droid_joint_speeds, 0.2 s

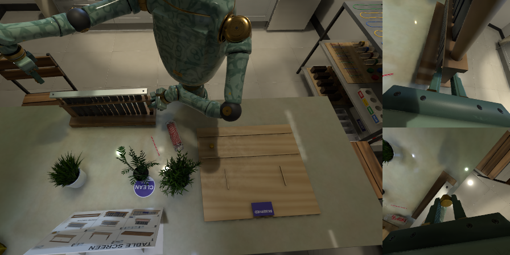R joints 85 30 -38 38 100 -139 -126, 610 -420 356, 1 1 -100, -8 -100 -1, 26. L joints 56 28 -100 114 28 -44 67, 334 -64 122, 27 -70 -66, -84 -50 19, 21. Torso joints 386. Base. Camera 754 454 1013, -41 -24 -88, -54 84 2

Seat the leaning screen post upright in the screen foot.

[0.00, 0.00, 0.00, 0.01, 0.01, -0.01, 0.01, 1.00, -0.15, -0.05, 0.09, 0.13, -0.18, -0.57, 0.19, 1.00, 0.000, 0.000, 0.000, 0.00]
